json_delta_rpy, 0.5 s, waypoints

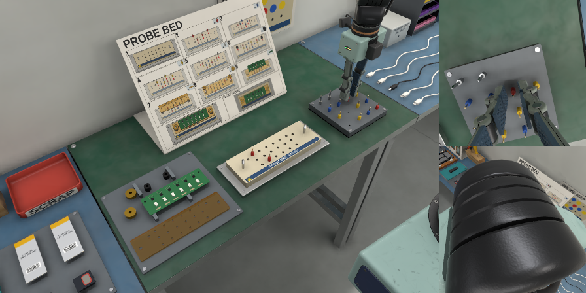R 511 -281 53, -1 0 -100, 6 -100 0, 20. Base. Camera -8 411 690, 61 -32 -72, -51 -86 -5

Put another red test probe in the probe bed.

{"arm": {"position": {"x": 0.3, "y": -0.1, "z": -6.4}, "rotation": {"roll": 0.0, "pitch": -0.1, "yaw": 0.0}, "grip": 0.00}, "base": {"forward": -0.1, "left": 0.0, "turn_left": 0.0}}
